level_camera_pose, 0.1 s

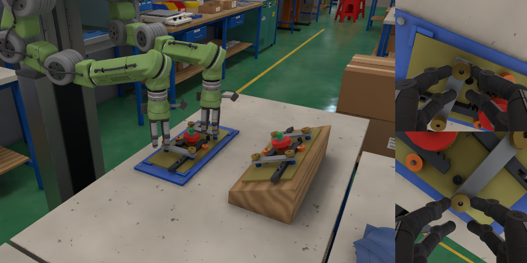R -120 541 994, 0 100 0, 20 0 -98, 24, tips 19 -20 147, 18 20 146, -18 16 147, -18 -16 147. L 47 540 1089, 0 100 0, -17 0 -99, 21, tips 19 18 147, 18 -19 147, -18 -13 146, -18 14 146. Base. Camera 598, 0 45 89, 100 0 0
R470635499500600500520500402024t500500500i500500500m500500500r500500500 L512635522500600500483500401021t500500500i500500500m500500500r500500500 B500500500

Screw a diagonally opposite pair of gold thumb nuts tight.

R470635499500600500505500400010t500509497i500486496m500490496r500510496 L512635523500600500468500405003t500477490i500533484m500528485r500473485
